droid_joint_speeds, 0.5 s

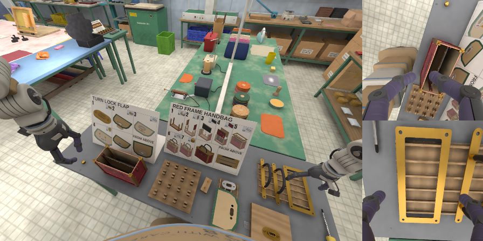R joints 74 65 -124 70 -41 8 30, 301 -563 73, 0 0 -100, 32 95 0, 116, tips 0 -67 146, 0 66 147. L joints 119 55 -123 119 -74 10 -30, 328 364 300, -1 0 -100, 100 0 -1, 20, tips 0 18 146, 0 -18 147. Torso joints 666. Base. Head 0 48. Camera 94 -1 734, 67 0 -74, 0 -100 0

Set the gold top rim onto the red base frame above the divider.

[-0.31, -0.20, 0.03, -0.31, 0.22, 0.08, 0.05, 0.08, 0.000, 0.000, 0.000, 0.000, 0.000, 0.000, 0.00, 0.00, 0.00, 0.00, 0.00, 0.00, 0.00, 0.84, 0.000, 0.000, 0.000, 0.000, 0.000, 0.000, 0.000, 0.000, 0.000, -0.002, 0.00, 0.00]
